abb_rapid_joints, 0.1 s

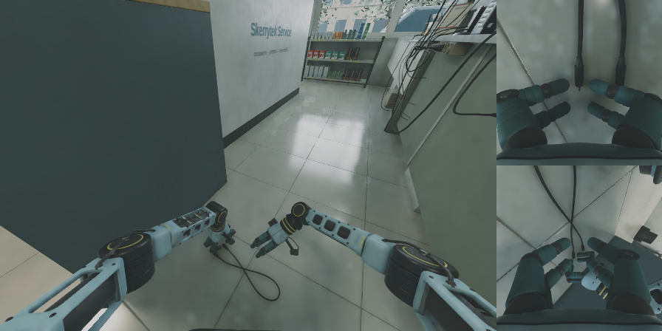R joints 54 26 -80 60 117 -64 -115, 466 -31 94, -26 70 -66, -52 48 71, 23, tips 19 -20 131, 19 19 131, -19 19 131, -19 -19 131. L joints 56 11 -85 41 68 -64 -9, 538 132 -2, 0 0 -100, -73 68 0, 23, tips 19 19 109, 19 -19 109, -19 -20 109, -19 20 109. Torso joints 25. Base. Camera 139 2 740, 80 2 -60, 2 -100 0
T_ROB_R: MoveAbsJ [53.6,25.7,-79.7,60.0,116.8,-64.1,-115.3], vmax, fine, tool0;
T_ROB_R: g_MoveTo 23.0;
T_ROB_R: Set_thumb [18.5,-19.9,131.0];
T_ROB_R: Set_index [18.6,19.3,131.0];
T_ROB_R: Set_middle [-18.6,19.0,130.7];
T_ROB_R: Set_ring [-18.6,-19.4,130.8];
T_ROB_L: MoveAbsJ [55.9,10.7,-84.5,40.8,67.6,-64.1,-9.1], vmax, fine, tool0;
T_ROB_L: g_MoveTo 22.6;
T_ROB_L: Set_thumb [18.6,19.5,108.8];
T_ROB_L: Set_index [18.6,-19.3,109.0];
T_ROB_L: Set_middle [-18.6,-19.6,109.0];
T_ROB_L: Set_ring [-18.6,19.7,109.0];
Set_torso [25.0];
Set_base [0.0,0.0,0.0];

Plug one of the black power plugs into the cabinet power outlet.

T_ROB_R: g_MoveTo 23.3;
T_ROB_R: Set_thumb [18.5,-20.0,131.1];
T_ROB_R: Set_index [18.6,19.5,131.1];
T_ROB_R: Set_middle [-18.6,19.2,130.8];
T_ROB_R: Set_ring [-18.6,-19.6,130.7];
T_ROB_L: MoveAbsJ [55.6,10.1,-84.5,39.6,67.5,-63.7,-9.5], vmax, fine, tool0;
T_ROB_L: g_MoveTo 22.4;
T_ROB_L: Set_thumb [18.6,19.2,108.5];
T_ROB_L: Set_index [18.6,-19.4,108.9];
T_ROB_L: Set_middle [-18.6,-19.4,108.9];
T_ROB_L: Set_ring [-18.6,19.4,108.9];
Set_base [-0.1,0.0,0.0];
